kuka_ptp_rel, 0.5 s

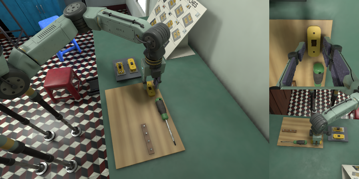R joints -50 101 85 94 -101 -94 38, 758 22 52, 0 0 -100, 99 13 0, 40. Torso joints 546. Camera 650 -358 552, 5 58 -81, 99 -11 -2

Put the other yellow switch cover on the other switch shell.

PTP_REL {A1 -0.11, A2 -1.34, A3 0.91, A4 0.66, A5 1.40, A6 0.89, A7 -0.30}
